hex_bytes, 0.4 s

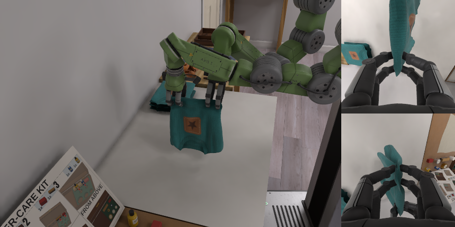R 126 647 976, -17 93 -31, -28 -35 -90, 4, tips 18 -10 144, 18 10 144, -18 11 144, -18 -7 143. L -9 650 1017, 1 98 22, -31 21 -93, 3, tips 18 10 144, 18 -9 144, -18 -9 144, -18 10 143. Base. Camera 916, -3 57 82, 100 5 0

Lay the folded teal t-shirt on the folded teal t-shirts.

7447067677F67B47FEFFF8008008008008008008008008008008008007486C97F981A7B27F6FFF800800800800800800800800800800800800800800800
